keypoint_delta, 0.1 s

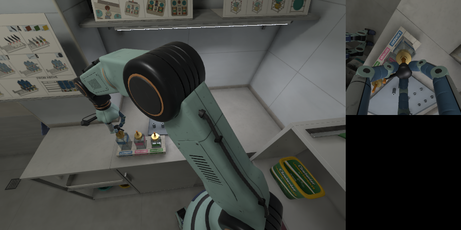R -273 512 359, 1 100 -1, -23 1 97, 22, tips 0 -18 145, 17 9 146, -18 11 146. Base. Camera 1562, 0 76 65, 100 0 0

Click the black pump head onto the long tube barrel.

R500500500499500504501500496t500530480i462478468m537479470 B500500500
